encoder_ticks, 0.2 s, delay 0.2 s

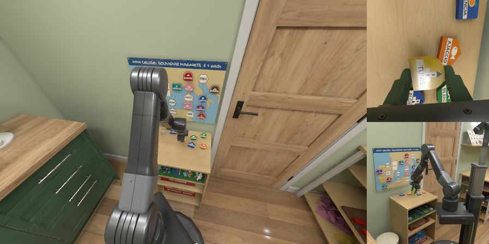R joints 48 50 93 0 15 -92, 387 -460 57, 25 -28 -93, 64 -67 37, 46. Torso joints 451. Base. Head -40 40. Camera -104 -57 742, 59 -49 -64, -64 -77 0
2594,2622,3102,2053,2216,1004,46,451,0,0,2048,1593,2501

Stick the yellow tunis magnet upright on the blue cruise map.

2584,2603,3169,2187,1963,893,36,451,0,0,2048,1593,2500
